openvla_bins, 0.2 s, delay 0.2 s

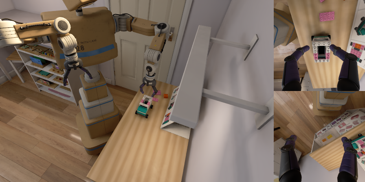R -341 -62 874, -5 72 70, 89 -29 36, 126, tips 0 -74 146, 0 74 147. L 77 19 1066, -5 72 69, 91 33 -27, 57, tips 0 38 146, 0 -36 146. Base. Camera 1660, 5 -72 -70

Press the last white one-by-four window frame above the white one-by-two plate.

128 128 128 128 128 128 255 128 128 128 128 128 128 121 129 130 129 128 127 91 128 128 128 128 128 128 128 128 128
